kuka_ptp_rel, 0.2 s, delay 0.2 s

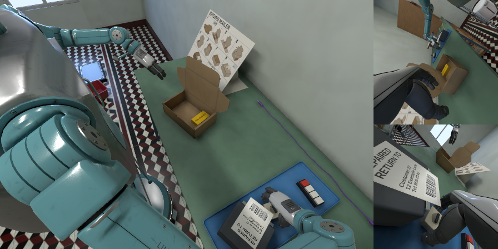R joints 21 57 -17 60 101 -72 -100, 415 -497 822, 10 -4 -99, 35 94 0, 64, tips 15 7 124, 21 87 125, 4 86 125. L joints 23 61 -32 116 88 -44 -65, 436 211 947, 42 -15 -90, -8 98 -20, 55, tips 15 -12 124, 21 -82 125, 4 -82 125. Torso joints 355. Base. Camera 121 -430 1467, 36 49 -79, 78 -62 -2

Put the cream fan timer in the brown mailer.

R: GRIP(41.8)
R: SET_thumb({thumb_x 0.0, thumb_y 9.6, thumb_z 0.0})
R: SET_index({index_x 0.0, index_y -9.6, index_z 0.0})
R: SET_middle({middle_x 0.0, middle_y -9.1, middle_z 0.0})
L: GRIP(54.9)
